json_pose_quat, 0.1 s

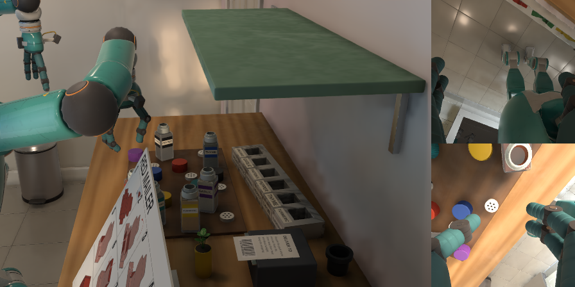R 394 -260 164, -1 0 -100, -99 -13 1, 53, tips 0 -36 145, 12 34 146, -12 34 146. L 320 196 219, 0 0 -100, 0 -100 0, 126, tips 0 75 145, 12 -74 147, -12 -74 147. Base. Camera -34 -1261 617, 52 76 -40, 82 -57 0
{"right": {"position": [0.394, -0.260, 0.164], "rotation": [0.004, 0.752, -0.659, -0.002], "gripper": 0.053, "thumb": [0.000, -0.036, 0.145], "index": [0.012, 0.034, 0.146], "middle": [-0.012, 0.034, 0.146]}, "left": {"position": [0.320, 0.196, 0.219], "rotation": [0.000, 1.000, 0.000, 0.000], "gripper": 0.126, "thumb": [0.000, 0.075, 0.145], "index": [0.012, -0.074, 0.147], "middle": [-0.012, -0.074, 0.147]}, "base": [0.000, 0.000, 0.000]}

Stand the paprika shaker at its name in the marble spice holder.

{"right": {"index": [0.012, 0.035, 0.147], "middle": [-0.012, 0.035, 0.147]}, "left": {"position": [0.321, 0.196, 0.219]}, "base": [-0.010, -0.029, 0.016]}
